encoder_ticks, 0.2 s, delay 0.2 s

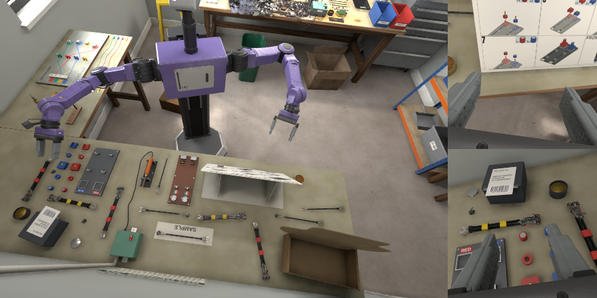R joints 128 128 73 104 57 61 -19, 393 -712 186, 77 -30 -56, -37 -93 -1, 58. L joints 106 105 75 121 95 51 -41, 492 371 179, 65 -46 -60, -58 -82 0, 94. Torso joints 744. Base. Camera 964 -84 1057, -45 15 -88, 22 97 6
3506,3507,2878,3226,2699,2744,1830,58,3260,3242,2902,3426,3128,2626,1584,94,744,0,0,2048

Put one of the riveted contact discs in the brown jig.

3519,3450,2775,3028,2698,2693,1829,58,3260,3242,2902,3426,3128,2626,1584,94,744,0,0,2048
